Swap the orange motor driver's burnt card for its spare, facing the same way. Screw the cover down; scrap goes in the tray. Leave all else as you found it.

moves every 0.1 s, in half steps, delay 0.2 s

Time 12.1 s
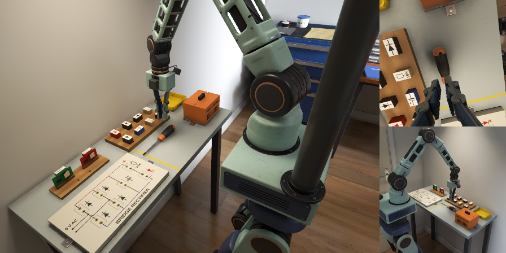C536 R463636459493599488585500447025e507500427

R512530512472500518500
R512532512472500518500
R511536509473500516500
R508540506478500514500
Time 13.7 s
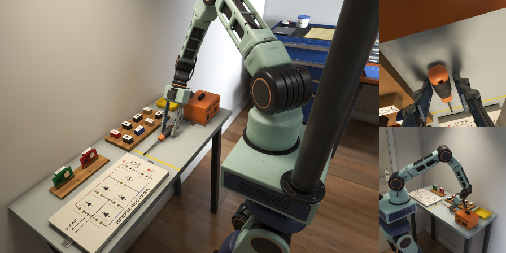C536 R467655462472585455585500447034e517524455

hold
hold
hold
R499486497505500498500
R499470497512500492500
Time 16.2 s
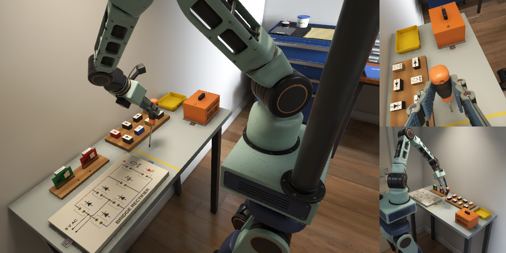C536 R455618443536573558585500447033e483505370

R484508471527500484500
R485510476522500486500
R491514485516500489500
R497518492509500495500
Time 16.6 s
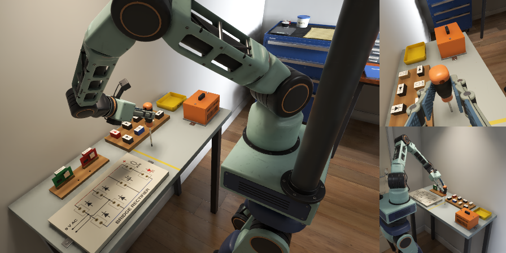C536 R451619437544554571585500447033e475518357

R501512498
hold
hold
R498506499496500500507
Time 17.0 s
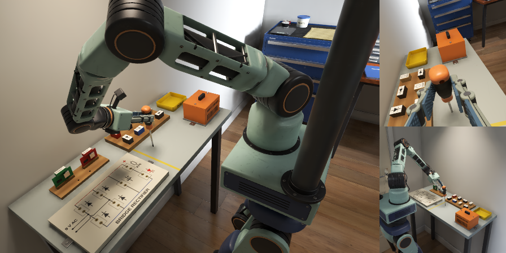C536 R451620436545550574585501447033e473523355

hold
hold
R499506497492500503500
R498506495486500507500
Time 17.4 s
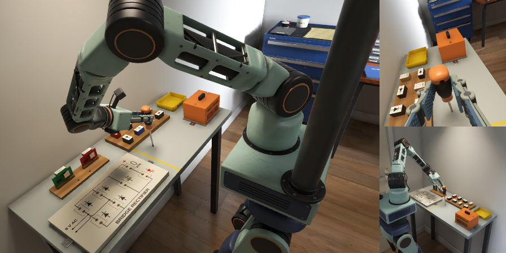C536 R451620436546550574585500447033e473523355

R500504496479500513500
R502504496471500516500
R504502502466500518500
R505502504466500518500
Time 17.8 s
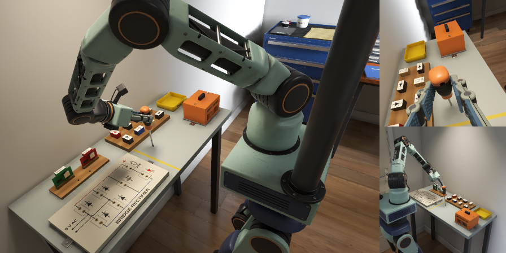C536 R450620436540562567585501448034e477515360

R506504507466500518500
R506504505465500519500
R506504507465500519500
R506504507465500519500
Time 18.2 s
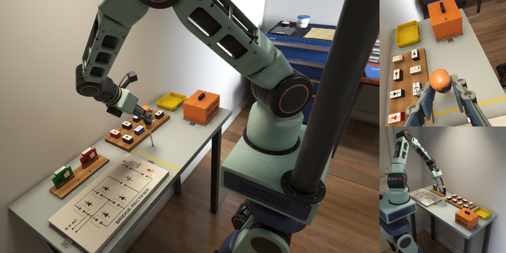C536 R451620437530581550585501447034e485502371

R507506508465500519500
R507506508465500519500
R507506510465500519500
R505508509466500518500
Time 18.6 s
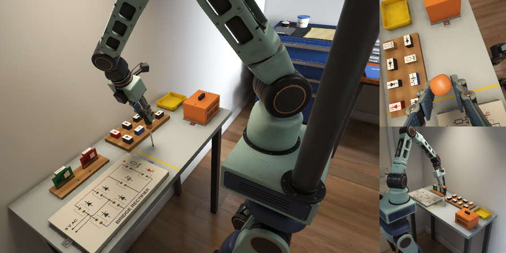C536 R452620438517594529585501447034e495494385

R507508508468500517500
R507508508472500518500
R505508504476500514500
R503508503483500508490
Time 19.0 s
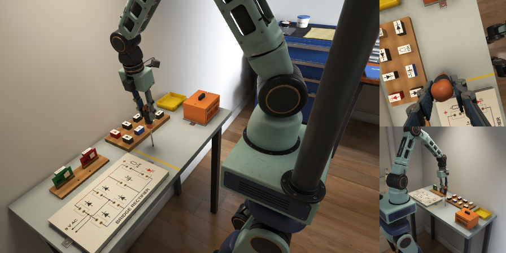C536 R453619440504600507585501447034e502490396

R502508501
hold
hold
hold
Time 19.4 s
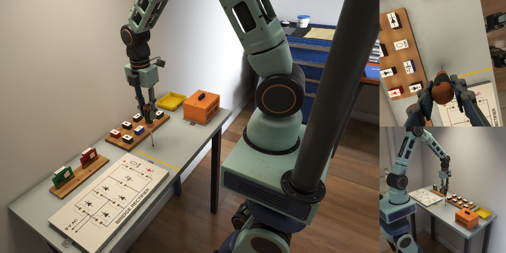C536 R453619440500600501585500447033e504490400

hold
R503490499
R503468499
R499434502499510502500
R500412500499522502500
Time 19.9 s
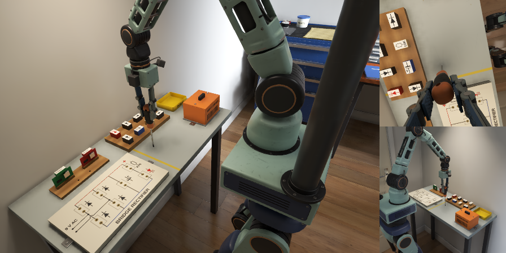C536 R454619440501600500585500447033e504490400

R500398500500534500500
R503398503500542500500
R521414522500546500500
R539436546498548499500
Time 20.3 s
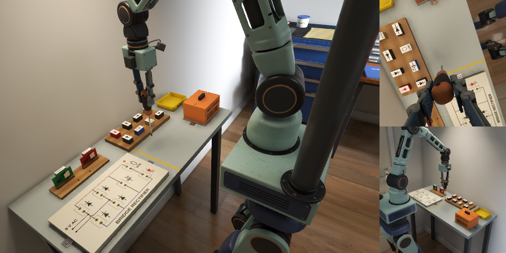C536 R453602440500600500576500435033e513485395

R556468567498550499500
R565492580500548500500
R570502584500548500500
R570504584500548500500
